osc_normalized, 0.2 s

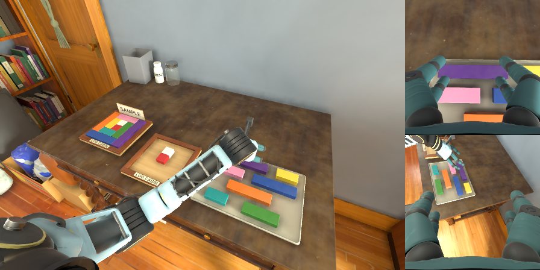R 535 -284 344, 32 73 -61, 94 -30 14, 112, tips 19 -66 131, 19 66 131, -19 66 131, -19 -66 131. L 602 107 99, 69 2 -72, 3 -100 -1, 80, tips 19 48 131, 19 -48 131, -19 -48 131, -19 48 131. Base. Camera 129 35 582, 66 32 -67, 44 -90 0

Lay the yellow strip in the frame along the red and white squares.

[0.000, 0.000, 0.000, 0.000, 0.000, 0.000, -1.00, 0.000, 0.000, 0.000, 0.000, 0.000, 0.000, 0.000, 0.000, 0.000, 0.000, 0.000, 0.000, 0.064, -0.296, -0.001, 0.002, 0.003, -0.004, -0.44, 0.000, 0.000, 0.000, 0.000, 0.000, 0.000, 0.000, 0.000, 0.000, 0.000, 0.000, 0.000, 0.000, 0.000, 0.000]
